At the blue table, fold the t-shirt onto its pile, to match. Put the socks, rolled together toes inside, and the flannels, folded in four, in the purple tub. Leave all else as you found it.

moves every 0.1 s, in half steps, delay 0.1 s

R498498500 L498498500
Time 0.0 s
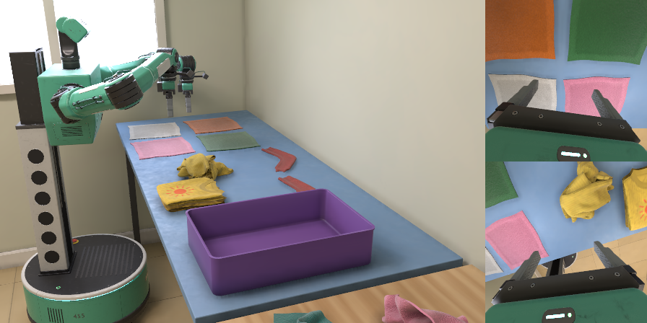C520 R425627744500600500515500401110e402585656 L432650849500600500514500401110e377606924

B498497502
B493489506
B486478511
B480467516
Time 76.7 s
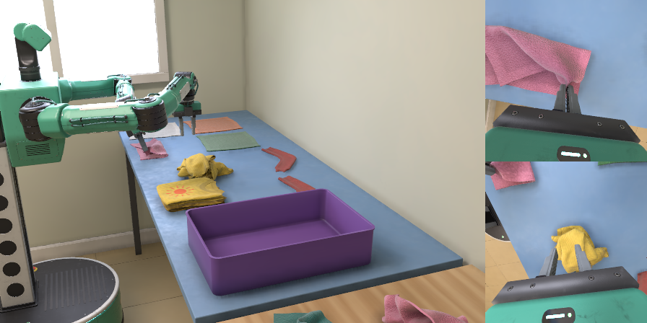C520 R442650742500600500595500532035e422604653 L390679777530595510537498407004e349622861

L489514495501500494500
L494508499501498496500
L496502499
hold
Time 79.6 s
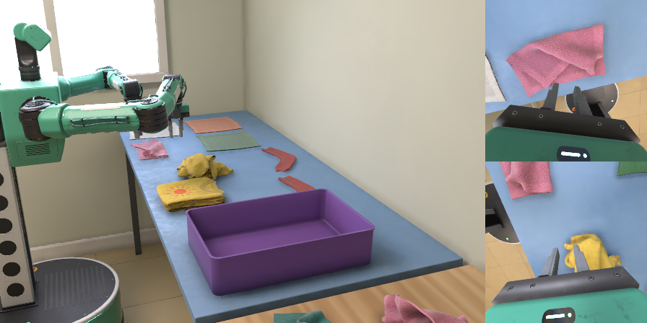C520 R427654748500600500594500533029e423606656 L381666795506600501482502402031e330614875

R458510513 L493502527501524502500
R460512513 L494504525501522502500
R459514515e502500519 L492504523500520502500
R459512515 L495506521500520502500
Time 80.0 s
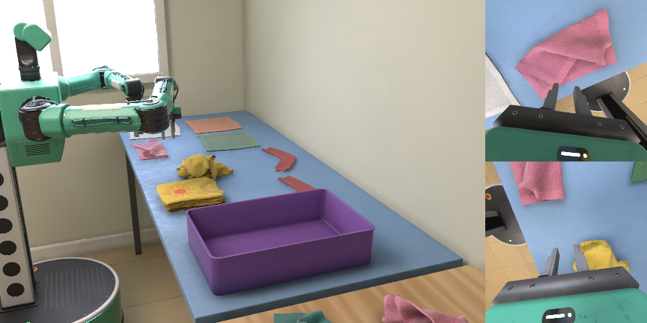C520 R418657751500600500594500533029e423607660 L380667802503600501465502406031e324615878

R459510515 L495506519500520502500e484496506
R460512513 L496506518501518502500
R462512512 L496506516501516502500
R464512512 L497508514500516502500
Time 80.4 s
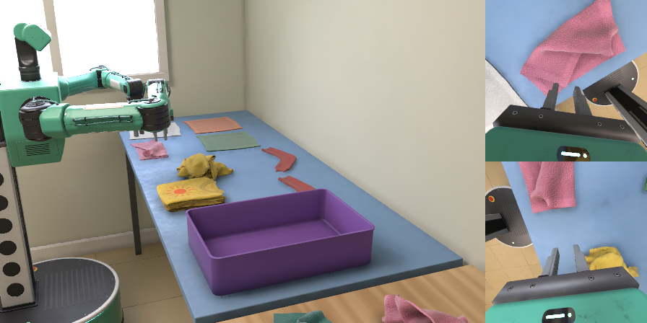C520 R410660754500600500594500533029e424608664 L379669806502600500452501413031e321615880

R466510512 L497508514500514502500
R469508511 L497508512500512502500
R473508508 L498506508500510500500
R485504505 L499502504500506500500
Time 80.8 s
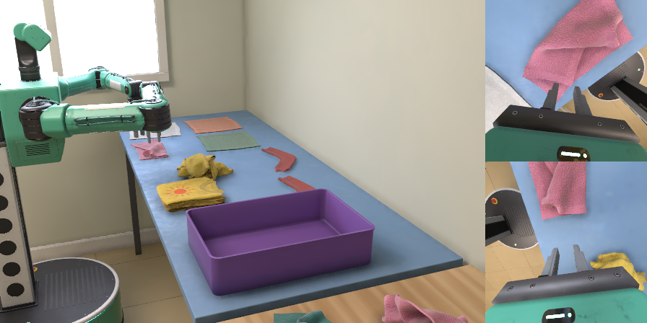C520 R403662757500600500594500533029e424609668 L379671809500600500443500418031e318616881

L498500500
hold
hold
R499500498
hold
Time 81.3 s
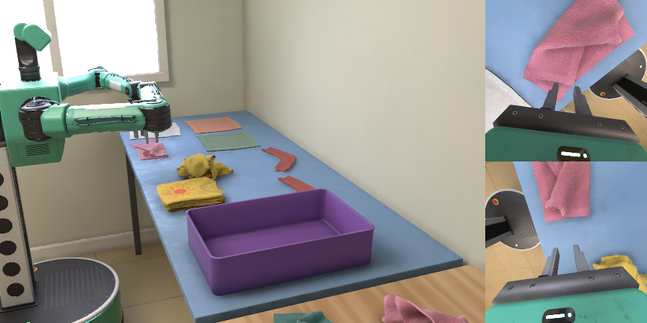C520 R402663758500600500594501533029e424609669 L379672810500600499441500419031e318616881

hold
R499500496 L499496496
hold
hold
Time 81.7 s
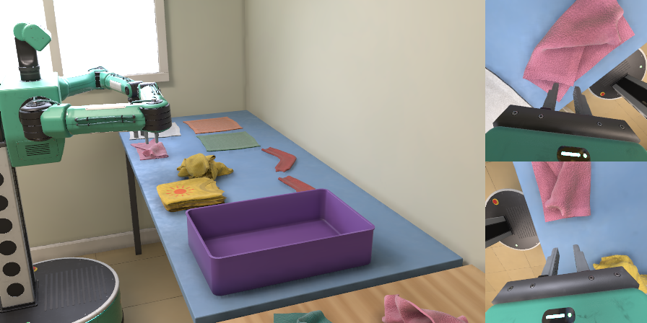C520 R402663758499600500594501533029e424609668 L379671809500600500441500419031e318616881

hold
L499510498502502500500
L499522496
L499532494500504500500
L499536496500504500500
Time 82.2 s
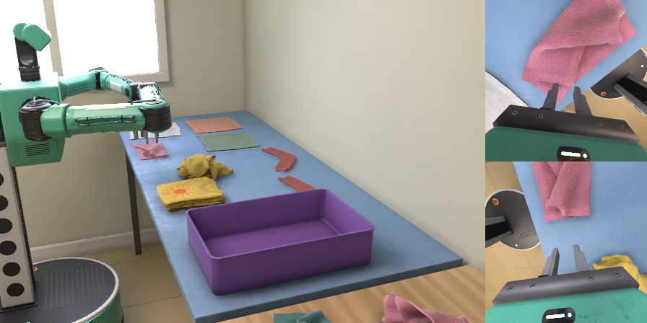C520 R402663758499600500594501533029e424609668 L379675809500600500440500420031e319618880

L499532498
L499524496500502500500
L499514496
hold
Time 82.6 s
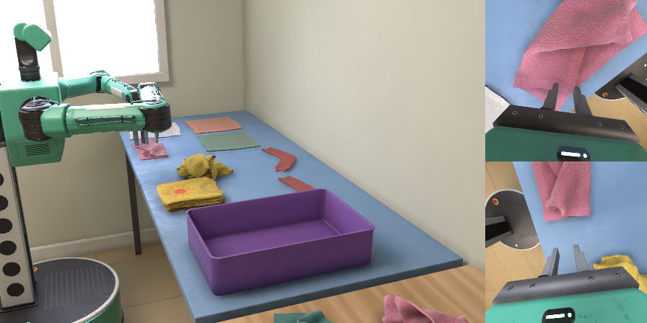C520 R402663758499600500594501533029e424609668 L379682808500600500439500421031e319621880

hold
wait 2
L498500500
L498502500
L499504498
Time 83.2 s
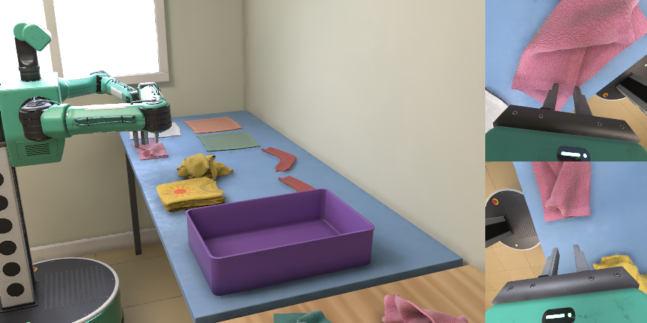C520 R402663758499600500594501533029e424609668 L379682809500600500439500421031e319621880

L499504498
L499504498
hold
L500502498
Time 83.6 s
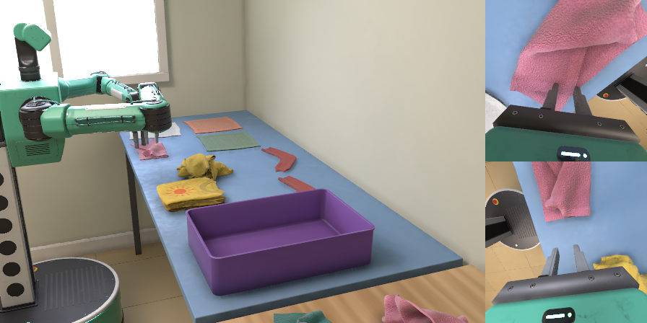C520 R402663758499600500594501533029e424609668 L379683808500600500439500421031e319621880

L500504500500500500492
L502504500
L501502502502500500490
L503502503502500500496
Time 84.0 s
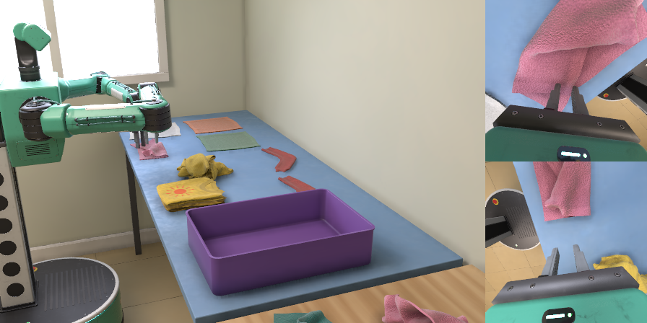C520 R402663758500600500594501533029e424609668 L379684809500600500439500421017e319622880

L503502505500500500497
L503502505
R498498500 L501502504500500500494
L501502504
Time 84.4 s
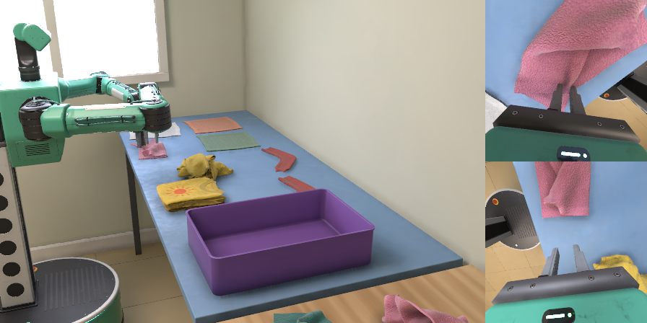C520 R402663758499600500594501533029e424609668 L380684810500600500438500421010e319622880

L503502505500500500497
hold
L501504502
hold
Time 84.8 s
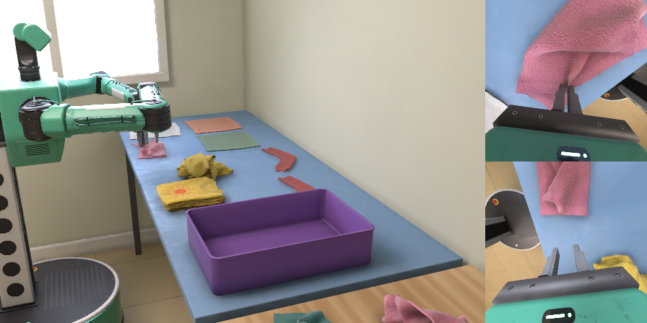C520 R402663758500600500594501533029e424609668 L380684811500600500438500421007e319622880

L500502500
hold
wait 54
L499482506500508498500
L497466512500516498500
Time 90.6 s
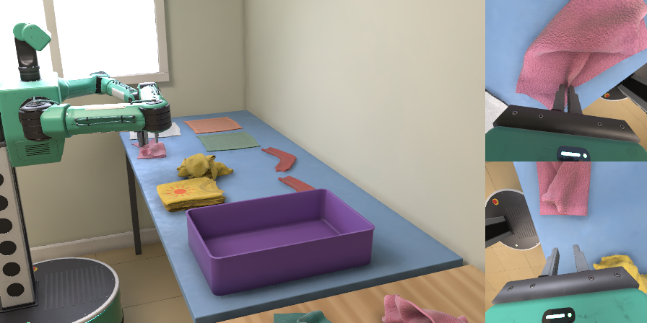C520 R402663758499600500594501533029e424609668 L381682811500600500437500423006e318621880

L492464515502524499490
L490472518503526497500
L489482522504528493500
L488494524507530489500
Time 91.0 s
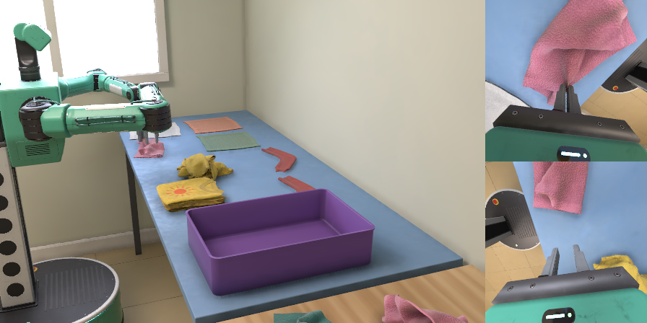C520 R402663758499600500594501533029e424609668 L379677816503600501423503436004e313618882

L487498521507532487500
L483500519507530487500
L484502515510526486500
L485508511510522484500
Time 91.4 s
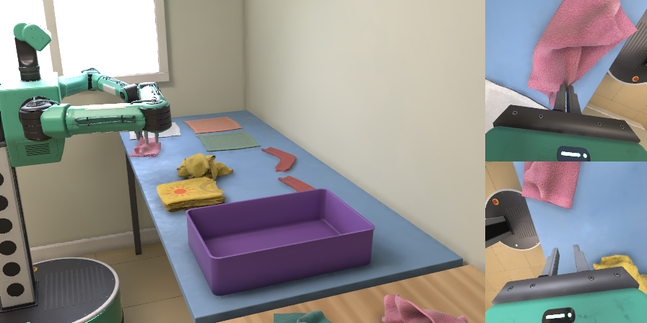C520 R402663758499600500594501533029e424609668 L376677820514599505412515455004e304618885

L484512506510518486500
L487514503507514487500
L494508501504508493500
hold
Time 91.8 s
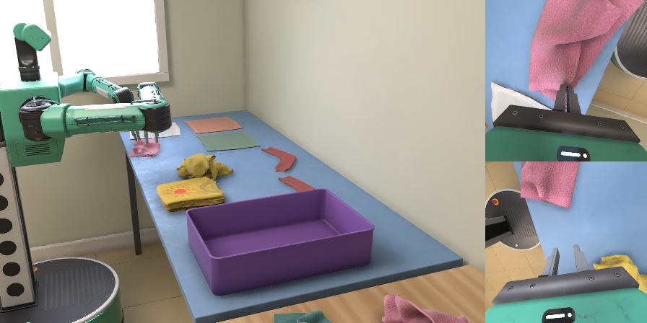C520 R402663758500600500594501533029e424609668 L373680821523597508410525465004e298619886

hold
L499498498
R492498506502502499503
R483500521504508499500
R474502533506512501503
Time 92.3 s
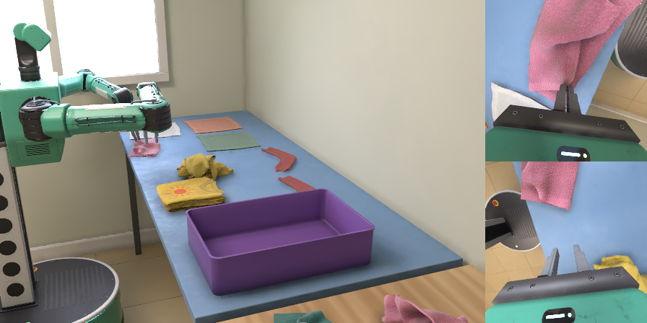C520 R401663760500600501595500530032e424610670 L373680821523597508410525465004e298619886

R467502542508514502500
R462504548508516500500
R459508550510516500500
R459512550512518501504
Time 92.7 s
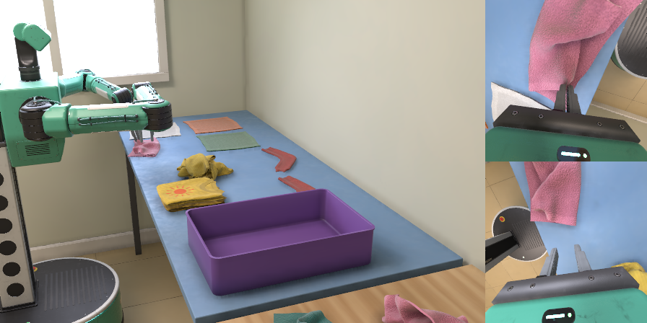C520 R393664770500600507598499519034e423612680 L373680822523597508410524465004e298619886

R459514550512520501500
R460516548512520501503e495510540
R463518543510518500500e493512539 Le502496500
R466522537508514502500e491522539
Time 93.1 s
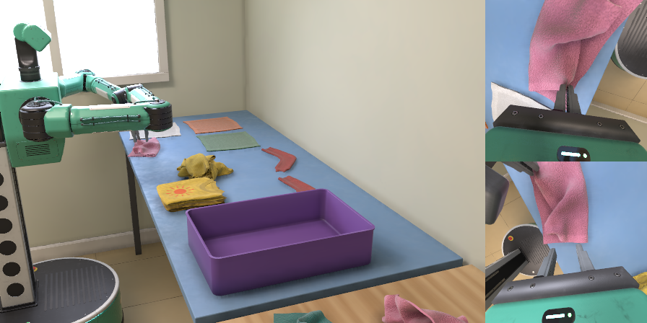C520 R385668781501599515600499505041e422615689 L373680822523597508410524465004e298619886

R470528532e492520535 L499498498
R474532525e490520535
R477530519
R485522513
